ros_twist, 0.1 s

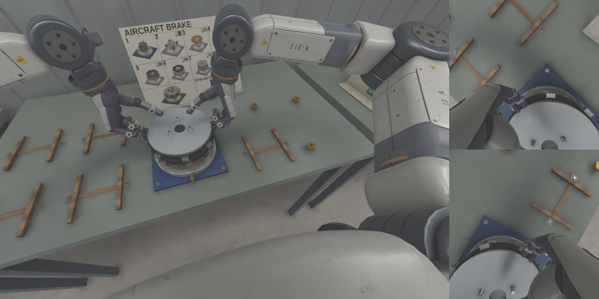R 480 -73 151, 12 72 -68, -10 -67 -73, 68, tips 15 5 125, 24 88 125, 6 88 125, -10 40 66, -22 39 60. L 502 69 151, -9 -74 -67, -9 -66 74, 68, tips 15 -4 124, 24 -87 125, 6 -88 125, -10 -40 66, -21 -39 60. Base. Head -17 53. Camera 120 -22 475, 58 -18 -80, -30 -95 0

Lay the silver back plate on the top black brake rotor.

right_twist: {linear: {x: -0.007, y: -0.072, z: 0.011}, angular: {x: 0.00, y: 0.00, z: 0.00}}
right_gripper: {position: 0.057}
right_thumb: {thumb_x: 0.000, thumb_y: 0.027, thumb_z: 0.000}
right_index: {index_x: 0.000, index_y: 0.000, index_z: 0.000}
right_middle: {middle_x: 0.000, middle_y: 0.000, middle_z: 0.000}
right_ring: {ring_x: 0.000, ring_y: 0.000, ring_z: -0.016}
right_little: {little_x: 0.008, little_y: 0.000, little_z: -0.016}
left_twist: {linear: {x: 0.003, y: 0.027, z: -0.001}, angular: {x: 0.00, y: 0.00, z: 0.00}}
left_gripper: {position: 0.050}
left_thumb: {thumb_x: 0.000, thumb_y: 0.000, thumb_z: 0.000}
left_index: {index_x: 0.000, index_y: 0.000, index_z: 0.000}
left_middle: {middle_x: 0.000, middle_y: 0.000, middle_z: 0.000}
left_ring: {ring_x: 0.000, ring_y: 0.000, ring_z: 0.000}
left_little: {little_x: 0.000, little_y: 0.000, little_z: 0.000}
cmd_vel: {linear: {x: 0.000, y: 0.000}, angular: {z: 0.00}}
head: {pan: 0.00, tilt: 0.00}
